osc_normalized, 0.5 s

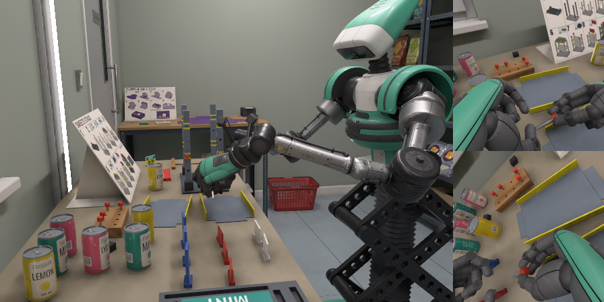R 612 164 908, 15 93 -33, 78 -32 -54, 5, tips 15 37 124, 24 57 125, 6 56 125, -10 43 56, -22 42 51. L 618 215 925, 1 -53 -85, -99 12 -9, 8, tips 17 -31 107, 18 -63 108, 7 -43 74, -10 -40 65, -21 -39 60. Base. Camera 718 1211 1229, -13 -97 -20, -99 14 -2

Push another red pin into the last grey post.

[0.000, 0.000, 0.000, 0.000, 0.000, 0.000, 1.00, 0.000, 0.000, 0.000, 0.000, -0.008, -0.002, 0.000, 0.000, 0.000, 0.000, 0.000, 0.000, 0.000, 0.000, 0.000, -0.002, 0.022, 0.037, 0.000, 0.000, 0.000, 0.85, 0.000, 0.000, 0.000, 0.000, 0.000, 0.000, 0.000, 0.000, 0.000, 0.000, 0.000, 0.000, 0.000, 0.000, 0.000, 0.000, 0.000, 0.000]
